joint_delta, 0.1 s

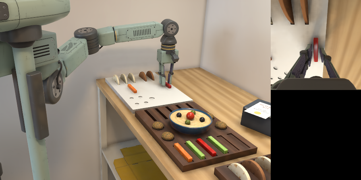R joints -28 99 88 69 82 96 80, 848 -78 42, 0 0 -100, 85 -53 0, 24. Torso joints 618. Base. Camera -270 -729 517, 74 55 -38, 60 -80 2

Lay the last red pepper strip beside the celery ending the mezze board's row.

R500500500500500500500487 B500500500
